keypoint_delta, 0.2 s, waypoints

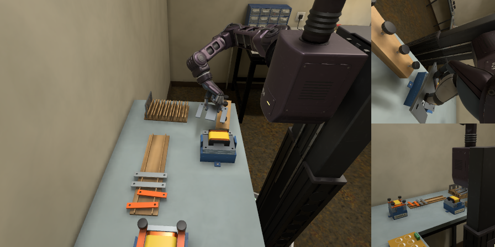R 117 525 692, -14 88 -45, 96 0 -29, 22, tips 13 15 105, 13 62 105, 5 38 53, -9 36 47, -18 35 43. Base. Camera 662, 0 66 75, 100 -1 0

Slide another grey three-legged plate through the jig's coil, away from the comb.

R508517509534488464507488484t501516497i501485497m500500500r500499500l500500501 B500500500
